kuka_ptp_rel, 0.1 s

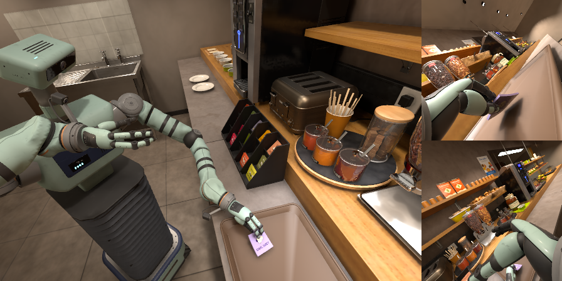R joints 107 61 -61 133 -164 75 -35, 452 34 1257, 29 94 -18, 96 -30 0, 81, tips 13 -10 103, 18 89 104, 3 90 105. L joints 51 35 -49 79 -14 -43 94, 701 138 860, 68 -8 -73, -72 9 -68, 0, tips 13 -39 105, 20 -50 105, 6 -50 105. Torso joints 217. Camera 811 -168 1478, -50 63 -60, 83 55 -11

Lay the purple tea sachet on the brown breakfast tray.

L: PTP_REL {A1 -0.41, A2 0.04, A3 0.10, A4 0.31, A5 -0.31, A6 -0.05, A7 0.10}
